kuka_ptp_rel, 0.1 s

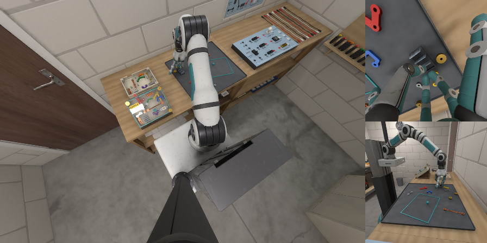R joints 20 58 71 0 51 -22, 680 -227 54, 0 1 -100, 100 2 0, 9, tips 0 -12 146, 112 -37 129, 8 10 147, -7 10 147, -112 -37 129. Torso joints 765. Base. Camera -9 157 825, 31 -19 -93, -51 -86 0

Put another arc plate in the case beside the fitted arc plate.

PTP_REL {A1 -0.01, A2 0.45, A3 0.07, A4 0.00, A5 -0.52, A6 0.01}
GRIP(8.4)
